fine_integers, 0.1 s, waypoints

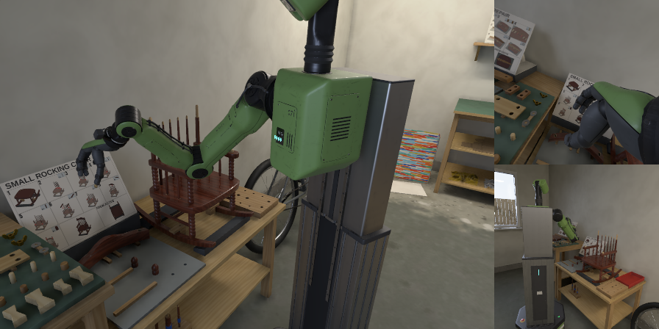R 529 -388 408, 27 1 -96, 40 -91 10, 52, tips 15 13 124, 24 81 125, 6 80 125, -10 40 66. Base. Camera 596 607 838, -47 -79 -39, -86 51 3
52870,-38843,40809,29972,6545,4156,5231,1524,1316,12434,2356,8060,12546,607,8035,12481,-1004,4044,6589,0,0,0

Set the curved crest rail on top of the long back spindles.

52931,-38718,40818,30009,6498,4127,5271,1533,1284,12437,2342,8066,12551,604,8053,12485,-1003,4044,6524,-296,8,-691
